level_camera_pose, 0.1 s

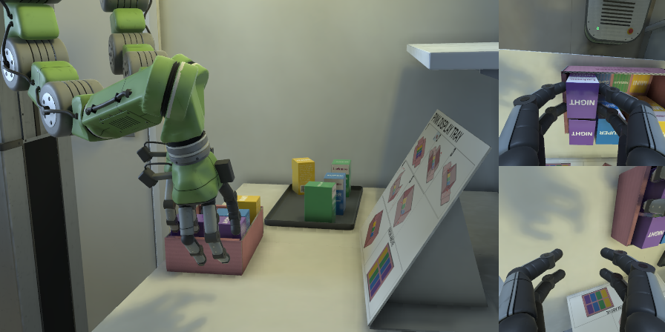R -55 298 838, 21 95 23, 21 -27 94, 56, tips 19 -36 146, 18 36 147, -18 37 147, -18 -36 146. L -117 315 1007, 0 100 0, 19 0 98, 43, tips 18 30 146, 18 -29 147, -18 -30 146, -18 30 146. Base. Camera 405, -1 21 98, 100 2 0
R486575459521595523521473594056t500500500i500500500m500500500r500500500 L471579502500600500519500598043t500500500i500500500m500500500r500500500 B500500500

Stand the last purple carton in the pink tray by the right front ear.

Rt500499500 L471579502500600500519500598047t500501500i500499500m500499500r500501500
